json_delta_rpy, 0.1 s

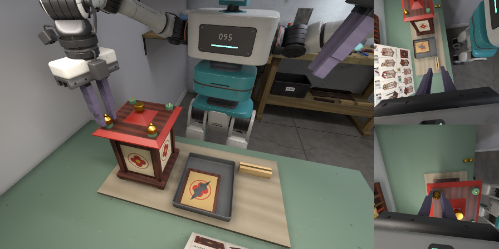R 567 -219 272, 0 0 -100, -99 11 0, 25. L 374 258 409, 3 -31 -95, -99 -11 0, 28. Base. Camera 840 122 552, -73 -28 -62, -37 93 1

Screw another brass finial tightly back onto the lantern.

{"right": {"rotation": {"roll": 0.0, "pitch": 0.0, "yaw": -3.7}, "grip": 0.31}}
